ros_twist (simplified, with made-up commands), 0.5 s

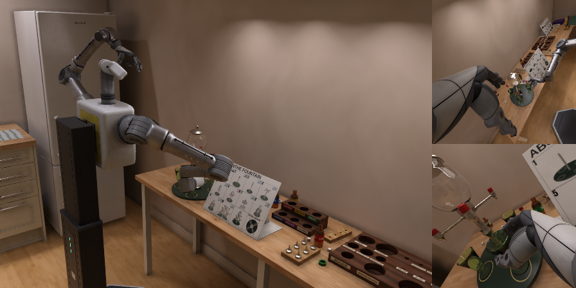R 552 12 928, 25 90 -35, 96 -27 0, 47, tips 13 19 134, 26 84 136, 7 81 135, -11 46 60. L 344 354 1523, -9 -15 -98, -85 53 0, 99, tips 9 6 133, 26 -109 135, 7 -109 135, -11 -44 72. Base. Camera -669 -1615 1782, 62 72 -30, 76 -64 3

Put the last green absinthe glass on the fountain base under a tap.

right_twist: {linear: {x: 0.005, y: 0.020, z: -0.012}, angular: {x: 0.00, y: 0.00, z: 0.03}}
right_gripper: {position: 0.033}
right_thumb: {thumb_x: 0.000, thumb_y: 0.000, thumb_z: 0.000}
right_index: {index_x: 0.000, index_y: 0.000, index_z: 0.000}
right_middle: {middle_x: 0.000, middle_y: 0.000, middle_z: 0.000}
right_ring: {ring_x: 0.000, ring_y: 0.000, ring_z: 0.000}
left_twist: {linear: {x: -0.001, y: 0.000, z: 0.000}, angular: {x: 0.00, y: 0.00, z: 0.00}}
left_gripper: {position: 0.099}
left_thumb: {thumb_x: 0.000, thumb_y: 0.000, thumb_z: 0.000}
left_index: {index_x: 0.000, index_y: 0.000, index_z: 0.000}
left_middle: {middle_x: 0.000, middle_y: 0.000, middle_z: 0.000}
left_ring: {ring_x: 0.000, ring_y: 0.000, ring_z: 0.000}
cmd_vel: {linear: {x: 0.000, y: 0.000}, angular: {z: 0.000}}
